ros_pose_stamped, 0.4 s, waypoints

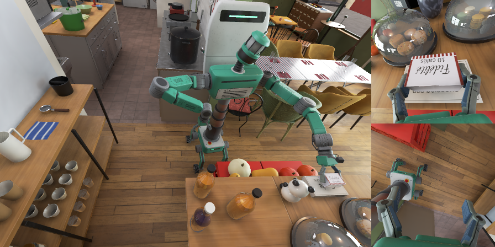R 296 -299 395, -1 0 -100, 0 -100 0, 116. L 852 255 553, 84 -3 -54, -4 -100 -1, 95. Base. Camera 995 -658 1327, -63 21 -75, 21 97 9
right_pose: {position: {x: 0.2963, y: -0.2993, z: 0.3951}, orientation: {x: -1.000, y: 0.000, z: 0.004, w: 0.001}}
right_gripper: {position: 0.1160}
left_pose: {position: {x: 0.8524, y: 0.2546, z: 0.5531}, orientation: {x: 0.877, y: -0.019, z: 0.481, w: 0.007}}
left_gripper: {position: 0.0948}
base: {forward: 0.0000, left: 0.0000, turn_left: 0.000}

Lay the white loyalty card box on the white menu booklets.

right_pose: {position: {x: 0.2961, y: -0.2991, z: 0.3952}, orientation: {x: -1.000, y: 0.000, z: 0.004, w: 0.001}}
left_pose: {position: {x: 0.8611, y: 0.2555, z: 0.5253}, orientation: {x: 0.875, y: -0.019, z: 0.483, w: 0.007}}
left_gripper: {position: 0.0890}
